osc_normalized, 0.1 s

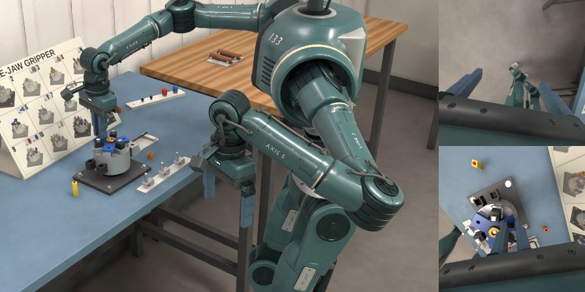R 566 -93 123, 0 0 -100, 71 -70 0, 15. L 232 420 238, -1 -1 -100, 58 -82 0, 110. Base. Camera 273 1456 945, -2 -87 -48, -100 1 3

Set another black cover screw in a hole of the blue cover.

[-0.004, -0.028, 0.041, 0.000, 0.000, 0.000, 0.73, 0.000, 0.000, 0.000, 0.000, 0.000, 0.000, -1.00, 0.000, 0.000, 0.000]
